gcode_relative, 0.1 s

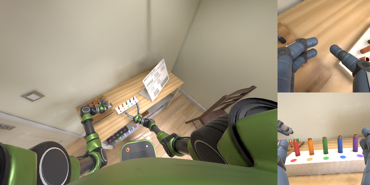R 468 8 100, 85 45 26, 47 -89 0, 126, tips 0 -75 146, 12 74 147, -12 74 147. L 545 220 113, 69 -30 -65, -37 -93 4, 21, tips 0 20 145, 12 -19 146, -12 -19 146. Base. Camera 101 -10 940, 54 -8 -84, -15 -99 0

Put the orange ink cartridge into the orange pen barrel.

T2 G91 G1 X5.2 Y9.8 Z-2.0 A2.6 B5.7 C1.5 S21.3
